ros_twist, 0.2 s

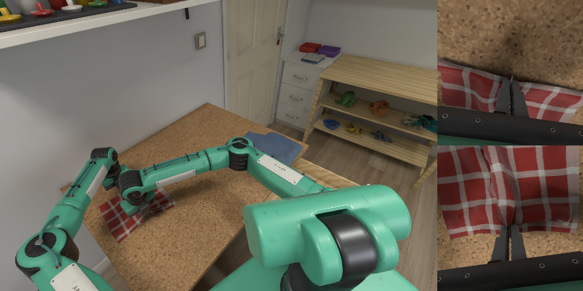R 588 187 830, 17 4 -98, 22 -98 0, 5. L 760 226 804, -4 -1 -100, 18 -98 0, 3. Base. Camera 37 165 1555, 64 -39 -66, -55 -83 -4

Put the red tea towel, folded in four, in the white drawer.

right_twist: {linear: {x: -0.001, y: -0.002, z: 0.019}, angular: {x: -0.02, y: 0.04, z: 0.00}}
right_gripper: {position: 0.006}
left_twist: {linear: {x: -0.002, y: 0.000, z: 0.079}, angular: {x: -0.02, y: 0.02, z: 0.03}}
left_gripper: {position: 0.004}
cmd_vel: {linear: {x: 0.000, y: 0.000}, angular: {z: 0.00}}
